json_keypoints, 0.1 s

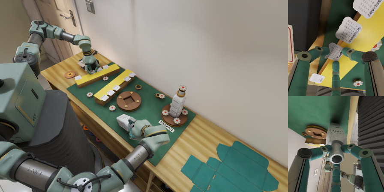R 537 -95 195, -29 65 -70, -96 -17 24, 23, tips 0 -18 145, 16 11 146, -17 12 146. L 287 513 65, 2 -5 -100, 100 -5 2, 32, tips 0 24 146, 21 -12 147, -21 -12 146. Base. Camera 492 -510 898, 14 65 -75, 99 -16 4
{"right": {"points": [571.4, -172.5, 279.8, 557.6, -91.1, 190.1, 516.5, -98.2, 200.3], "thumb": [0.0, -18.3, 145.3], "index": [16.3, 11.0, 145.8], "middle": [-16.8, 11.6, 146.4]}, "left": {"points": [285.2, 518.2, 185.3, 313.3, 511.3, 65.9, 261.0, 514.1, 64.9], "thumb": [0.0, 24.0, 146.3], "index": [21.1, -12.2, 146.7], "middle": [-20.7, -12.2, 146.4]}, "base": [0.0, 0.0, 0.000]}

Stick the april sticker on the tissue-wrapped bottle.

{"right": {"points": [571.3, -172.1, 279.4, 550.1, -91.9, 191.6, 523.3, -96.5, 198.2], "thumb": [2.0, 0.2, 135.9], "index": [-6.7, -3.0, 130.7], "middle": [9.1, -1.4, 130.4]}, "left": {"points": [283.9, 519.4, 185.7, 307.0, 514.5, 66.0, 262.8, 516.9, 65.6], "thumb": [0.0, 20.0, 146.3], "index": [17.1, -9.2, 146.7], "middle": [-16.7, -10.2, 146.4]}, "base": [0.1, 0.0, 0.000]}
